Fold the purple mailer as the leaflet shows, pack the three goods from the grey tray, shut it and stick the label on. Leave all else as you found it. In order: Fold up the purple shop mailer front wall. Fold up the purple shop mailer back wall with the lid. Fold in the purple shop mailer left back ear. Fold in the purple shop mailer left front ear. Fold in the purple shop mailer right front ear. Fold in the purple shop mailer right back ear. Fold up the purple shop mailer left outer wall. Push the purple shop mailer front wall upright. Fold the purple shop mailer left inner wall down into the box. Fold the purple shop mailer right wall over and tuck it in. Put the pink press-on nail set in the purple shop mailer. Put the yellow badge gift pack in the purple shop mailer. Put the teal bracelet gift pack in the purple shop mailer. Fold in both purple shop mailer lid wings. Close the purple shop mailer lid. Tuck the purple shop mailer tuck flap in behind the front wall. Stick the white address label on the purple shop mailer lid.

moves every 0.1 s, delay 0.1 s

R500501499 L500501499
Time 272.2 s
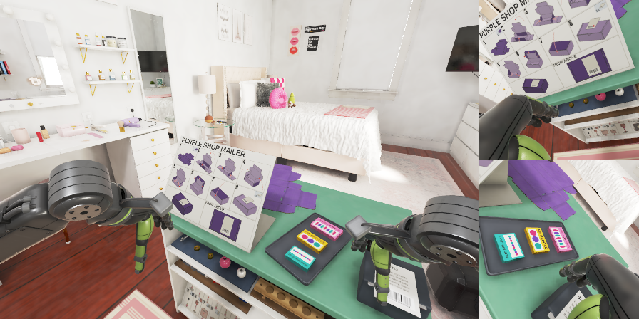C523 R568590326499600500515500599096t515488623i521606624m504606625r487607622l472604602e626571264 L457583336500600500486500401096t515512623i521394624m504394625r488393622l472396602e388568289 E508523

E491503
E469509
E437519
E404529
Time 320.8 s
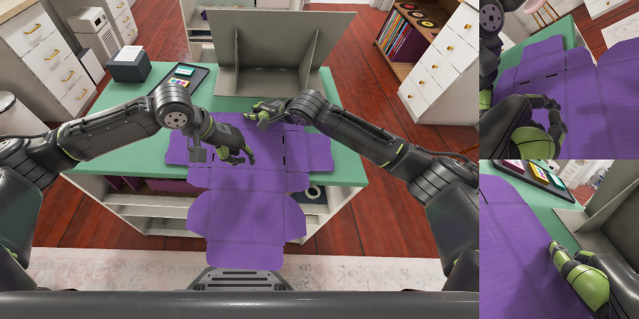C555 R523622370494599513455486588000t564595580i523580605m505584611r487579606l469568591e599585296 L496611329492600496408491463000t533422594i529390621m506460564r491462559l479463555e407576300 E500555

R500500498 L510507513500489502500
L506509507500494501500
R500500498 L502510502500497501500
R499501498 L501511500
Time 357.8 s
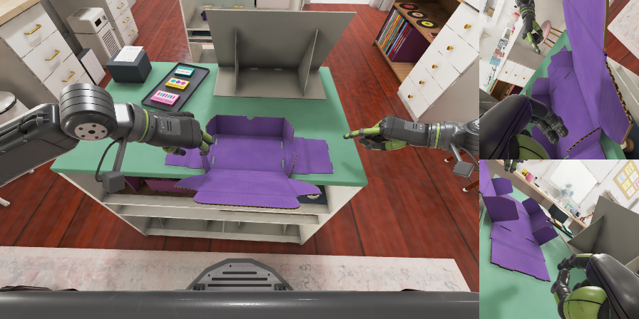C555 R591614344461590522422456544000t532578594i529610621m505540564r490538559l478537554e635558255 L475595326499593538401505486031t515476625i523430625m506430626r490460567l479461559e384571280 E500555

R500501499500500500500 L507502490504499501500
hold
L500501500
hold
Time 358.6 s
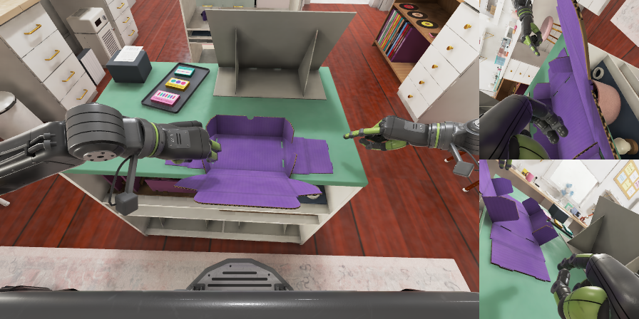C555 R592614344462590522422456544000t532578594i529610621m505540564r490538559l478537554e635558256 L479596322497590543401505484031t515476625i523430625m506430626r490460567l479461559e386573281 E500555

L499520515501500500500
L499520516
L500517513
L500514511
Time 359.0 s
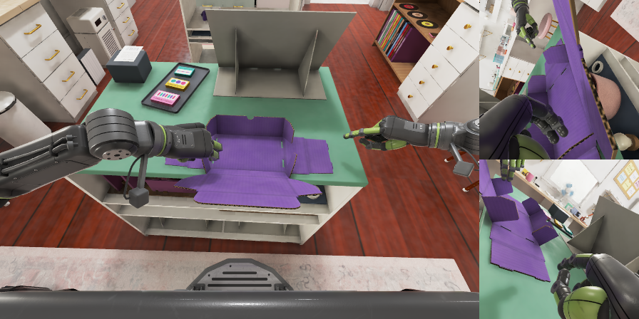C555 R592613344462590522422456544000t532578594i529610621m505540564r490538559l478537554e635558255 L479603328497590544401505484031t515476625i523430625m506430626r490460567l479461559e387576281 E500555

L500511509
L500510507
L499507505
hold
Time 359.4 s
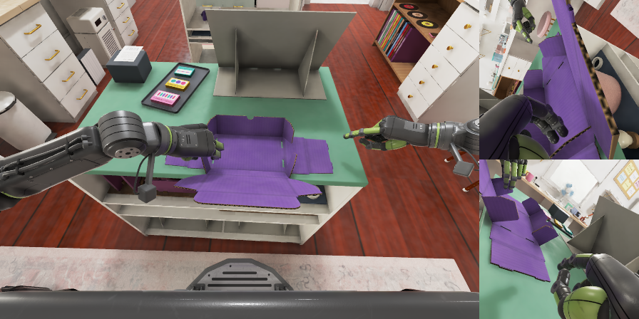C555 R592613344462590522422456544000t532578594i529610621m505540564r490538559l478537554e635558255 L479608332497590544401505484031t515476625i523430625m506430626r490460567l479461559e388578281 E500555

L500501500
hold
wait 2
Lt500494500i500504500m500506500
hold
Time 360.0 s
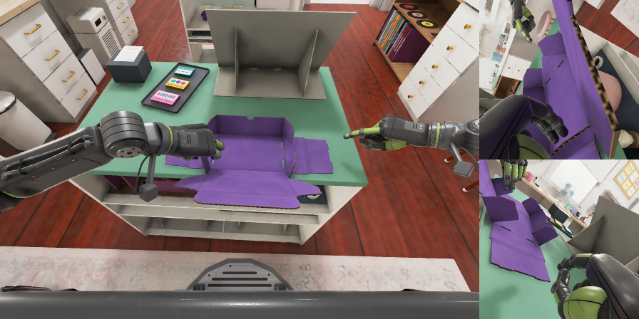C555 R592614344462590522422456544000t532578594i529610621m505540564r490538559l478537554e635558255 L479608333497590544401505484031t515476625i523430625m506430626r490460567l479461559e388579281 E500555

Lt500494500i500504501m500506500
Lt500495499i500504500m500506499
Lt500495500i500505500m500506500
Lt500496500i500506500m500505500
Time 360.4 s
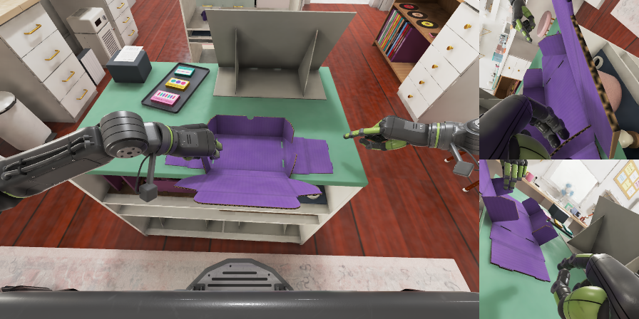C555 R592614344462590522422456544000t532578594i529610621m505540564r490538559l478537554e635558256 L479608333497590544401505484018t515470625i523435626m506438625r490460567l479461559e388579281 E500555

Lt500497500i500505500m500505500
Lt500496500i500506500m500506500
Lt500495500i500506500m500505500
Li500506500m500505500
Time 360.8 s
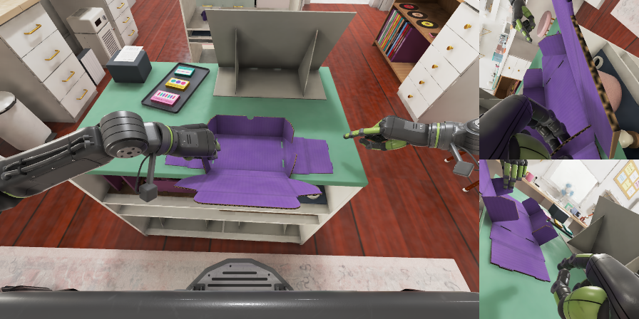C555 R592614344462590522422456544000t532578594i529610621m505540564r490538559l478537554e635558255 L479608333497590544401505484005t515464624i524443626m506446626r490460567l479461559e388579281 E500555

Lt500495500i500506500
Lt501492497i499504498m500504498r500500499
Lt503476489i497511494m499511493r500500497l500500498
Lt505463479i496517490m498517488
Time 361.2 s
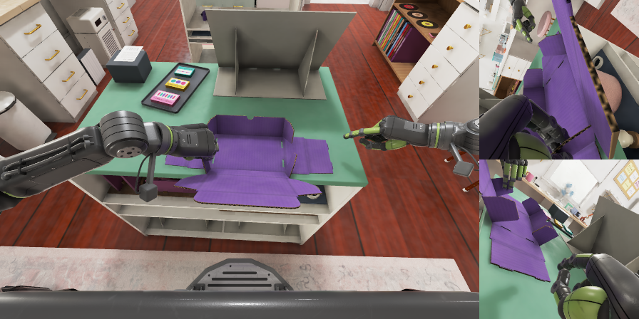C555 R592613344462590522422456544000t532578594i529610621m505540564r490538559l478537554e635558256 L479608333497590544401505484000t515463625i524447626m507448626r490460566l479461559e388579281 E500555

Lt505462477i496518490m497518488r500500497l500500497
Lt505462478i497519490m497519488r500500497
Li499519491r500500497l501499498
Lt505463479r500500497l501499498
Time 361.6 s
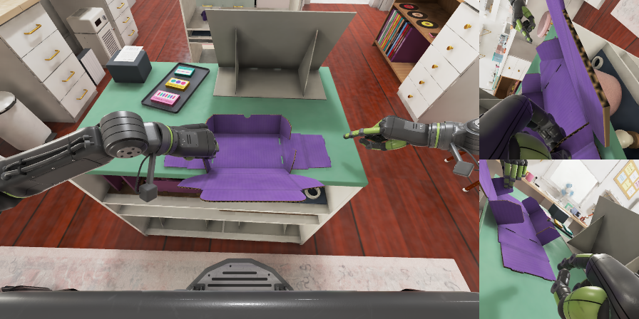C555 R592614344462590522422456544000t532578594i529610621m505540564r490538559l478537554e635558256 L479608333497590544401505484000t516460624i522448625m507449625r490460563l479461556e388579281 E500555

Li495518491r500500497l501499498
hold
Lt504463478i495517491r500499497l500500498
hold
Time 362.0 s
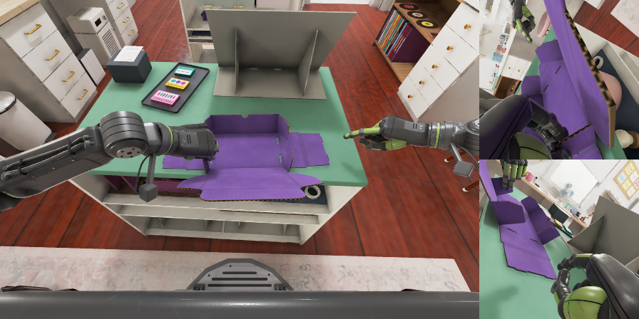C555 R592614344462590522422456544000t532578594i529610621m505540564r490538559l478537554e635558256 L479608333497590544401505484000t516460624i524448625m507449625r490460559l479460554e388579281 E500555

hold
Li496518491r499499499l500499499
hold
hold
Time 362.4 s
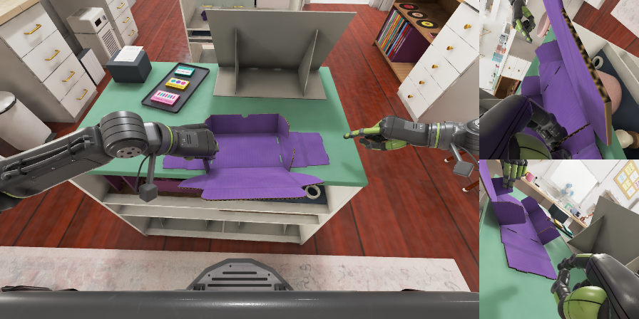C555 R592614344462590522422456544000t532578594i529610621m505540564r490538559l478537554e635558255 L479608333497590544401505484000t516460624i524448625m507449625r490459557l479459552e388579281 E500555

Lr500499499l500499499
hold
L499501501
L500501506500501500500
L501500511500503499500
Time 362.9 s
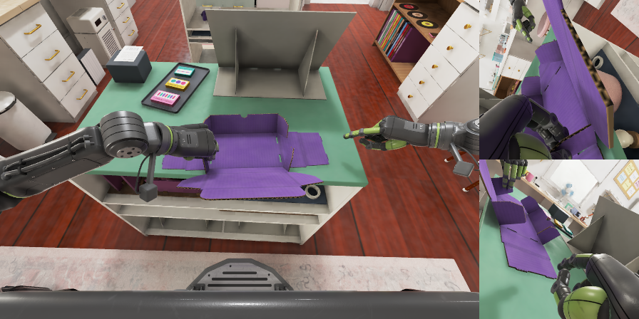C555 R592614344462590522422456544000t532578594i529610621m505540564r490538559l478537554e635558256 L479608333497590544401505484000t516460624i525448625m507449625r490458556l478458551e388579281 E500555

L502501512500504499500
L502501512500504500500
L502501512500504500500
L501500511500503500500
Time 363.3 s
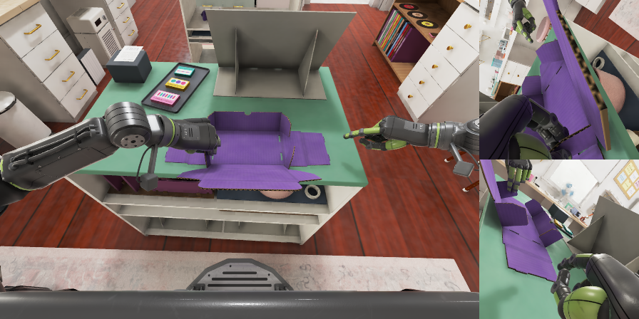C555 R592614344462590522422456544000t532578594i529610621m505540564r490538559l478537554e635558255 L480608338500590544401505489000t516460624i525448625m507448625r490458556l478458551e390578284 E500555

L500501506500502500500
hold
hold
hold
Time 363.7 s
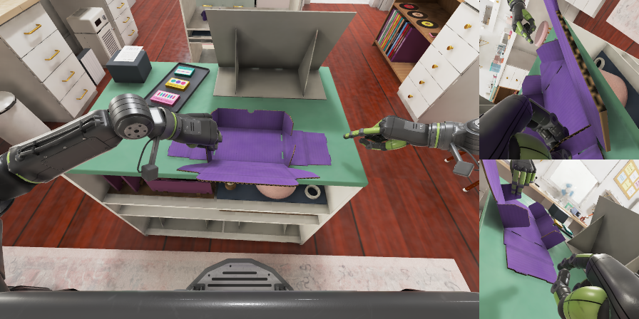C555 R592614344462590522422456544000t532578594i529610621m505540564r490538559l478537554e635558255 L481608341502590544400505493000t516460624i525448625m507448625r490458556l478458551e391578285 E500555

hold
R499504504 L499501495508500500500
R498508509501500501500 L498502490516500499500
R497509511501500502500 L498502487519499498500
R498509511 L498502488519499499500
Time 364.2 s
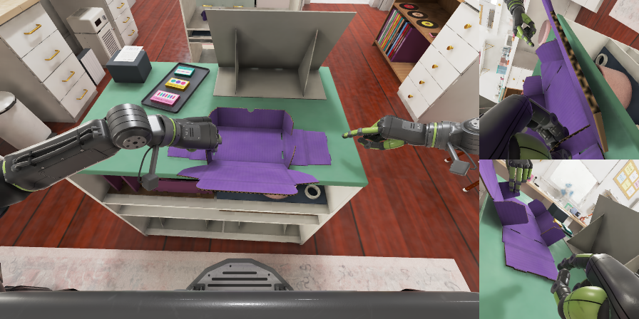C555 R591615346461589522422455544000t532578594i529610621m505540564r490538559l478537554e634560258 L481608339502584554400507494000t516460624i525448625m507448625r490458556l478458551e389579282 E500555

R497511510501500501500 L499502490517500499500
R495513508e496511506 L499501492514500499500
R491515505e496514504 L499501494509500499500
R487517503e496513503
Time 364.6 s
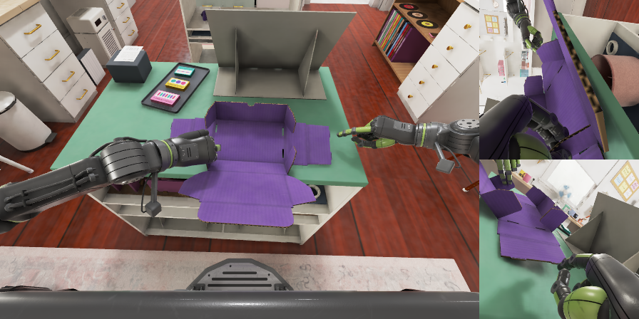C555 R590620351459588523423453543000t532578594i529610621m505540564r490538559l478537554e632564262 L480607336503568573401510495000t516460624i525448625m507448625r490458556l478458551e386584273 E500555

R484511502e497510501 L499501499501500500500
R483505501e498508499
R483502500501500500500e499505499
R485501500e499504499
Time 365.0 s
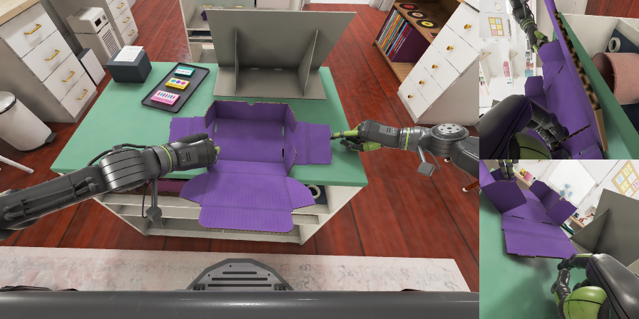C555 R584624352459588523423453544000t532578594i529610622m505540564r490538559l478537554e631570263 L480607335503565576401510496000t516460624i525448625m507448625r490458556l478458551e385585271 E500555

R490500500e500502498
Li495515492m497521486r500499499
hold
hold
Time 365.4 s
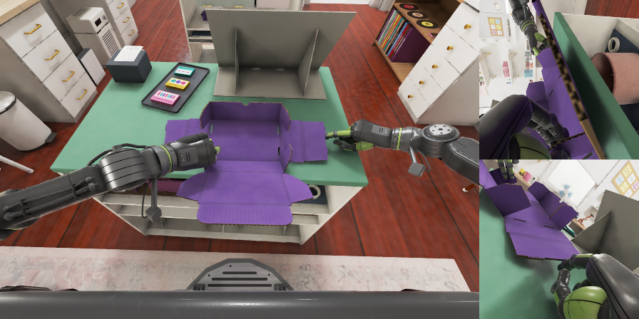C555 R580624352459588524423453544000t532578594i528609622m505540564r490538559l478537554e630571263 L480607335503566575401510496000t514460623i524450624m507447626r490458556l478458551e385585272 E500555

R498494499i502501499
R498487499
R497484499 L500500501499500500500
R495485499500500501500i502502499 L500500501497500500500
